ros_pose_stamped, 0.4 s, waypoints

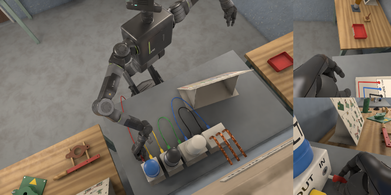R 464 -517 853, 60 -16 -78, -25 -97 0, 2, tips 16 35 124, 16 60 125, 6 44 66, -10 41 58, -21 40 53. L 287 430 1204, 53 -46 -71, -13 -88 46, 16, tips 15 -25 124, 16 -69 126, 7 -43 74, -10 -40 66, -21 -39 59. Base. Camera 629 -528 2089, -34 24 -91, 67 74 -6
right_pose: {position: {x: 0.4642, y: -0.5174, z: 0.8535}, orientation: {x: 0.937, y: -0.117, z: 0.326, w: 0.042}}
right_gripper: {position: 0.0015}
right_thumb: {thumb_x: 0.0164, thumb_y: 0.0353, thumb_z: 0.1236}
right_index: {index_x: 0.0160, index_y: 0.0598, index_z: 0.1253}
right_middle: {middle_x: 0.0064, middle_y: 0.0439, middle_z: 0.0662}
right_ring: {ring_x: -0.0097, ring_y: 0.0406, ring_z: 0.0578}
right_little: {little_x: -0.0214, little_y: 0.0404, little_z: 0.0526}
left_pose: {position: {x: 0.2872, y: 0.4300, z: 1.2042}, orientation: {x: 0.925, y: 0.006, z: 0.287, w: 0.248}}
left_gripper: {position: 0.0160}
left_thumb: {thumb_x: 0.0149, thumb_y: -0.0249, thumb_z: 0.1242}
left_index: {index_x: 0.0155, index_y: -0.0688, index_z: 0.1259}
left_middle: {middle_x: 0.0066, middle_y: -0.0432, middle_z: 0.0736}
left_ring: {ring_x: -0.0101, ring_y: -0.0402, ring_z: 0.0663}
left_little: {little_x: -0.0213, little_y: -0.0392, little_z: 0.0593}
base: {forward: 0.0000, left: 0.0000, turn_left: 0.000}

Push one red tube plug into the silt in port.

right_pose: {position: {x: 0.4462, y: -0.5128, z: 0.8814}, orientation: {x: 0.938, y: -0.117, z: 0.324, w: 0.041}}
right_gripper: {position: 0.0000}
right_thumb: {thumb_x: 0.0194, thumb_y: 0.0624, thumb_z: 0.1116}
right_index: {index_x: 0.0218, index_y: 0.0299, index_z: 0.1113}
right_middle: {middle_x: 0.0064, middle_y: 0.0439, middle_z: 0.0625}
right_ring: {ring_x: -0.0097, ring_y: 0.0417, ring_z: 0.0552}
right_little: {little_x: -0.0216, little_y: 0.0419, little_z: 0.0497}
left_pose: {position: {x: 0.2875, y: 0.4291, z: 1.2045}, orientation: {x: 0.925, y: 0.006, z: 0.288, w: 0.248}}
left_gripper: {position: 0.0161}
left_thumb: {thumb_x: 0.0150, thumb_y: -0.0245, thumb_z: 0.1244}
left_index: {index_x: 0.0159, index_y: -0.0696, index_z: 0.1259}
left_middle: {middle_x: 0.0065, middle_y: -0.0432, middle_z: 0.0738}
left_ring: {ring_x: -0.0103, ring_y: -0.0399, ring_z: 0.0660}
left_little: {little_x: -0.0210, little_y: -0.0393, little_z: 0.0593}
base: {forward: 0.0001, left: -0.0001, turn_left: 0.000}
